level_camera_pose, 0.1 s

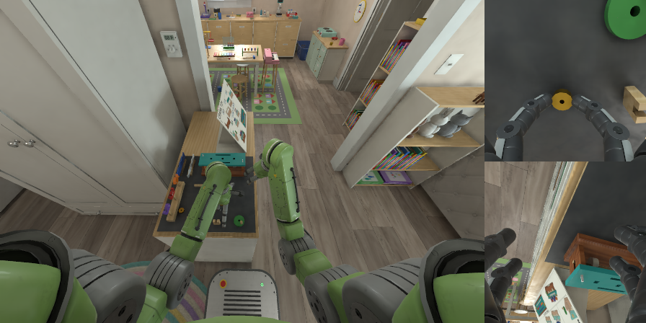R 74 610 404, -13 94 32, -93 0 -36, 100, tips 18 -58 147, 18 58 147, -18 58 147, -18 -58 147. L -85 716 313, 1 100 1, -15 1 -99, 126, tips 18 101 127, 18 -102 129, -18 -21 150, -18 15 148. Base. Camera 757, -1 78 62, 100 1 0
R519652351487594532407500464100t500500500i500500500m500500500r500500500 L479679328501600501485501401126t500500500i500500500m500500500r500500500 B500500500

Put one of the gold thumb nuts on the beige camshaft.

Rt500499500 L479681328502600500485501401126t500501499m500506499r501495498
